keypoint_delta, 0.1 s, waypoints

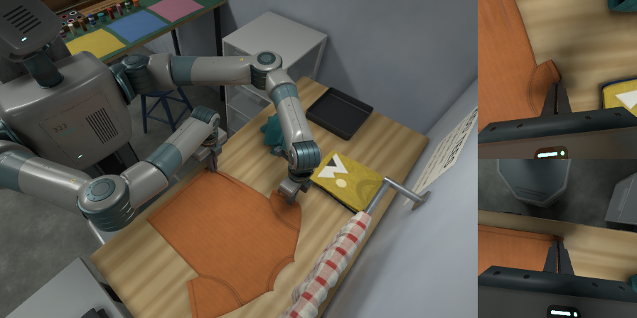R -101 814 530, 0 100 0, 67 0 75, 4. L 175 813 398, 1 100 0, 67 0 75, 4. Base. Camera 1608, 0 82 57, 100 0 0

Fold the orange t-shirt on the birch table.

R500502499502500504496500497 L501503499494501498500501504 B500500500
